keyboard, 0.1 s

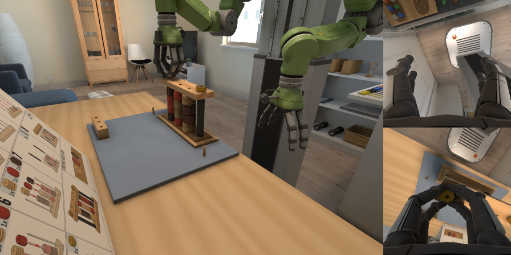R -78 132 717, 0 100 0, 84 0 -55, 0, tips 19 -8 146, 18 8 145, -18 8 146, -18 -7 146. L 274 287 556, 0 100 0, -28 1 96, 126, tips 18 74 147, 18 -74 147, -18 -74 147, -18 74 147. Base. Camera 1095, 0 43 90, 100 0 0

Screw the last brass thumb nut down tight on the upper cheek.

R> e11
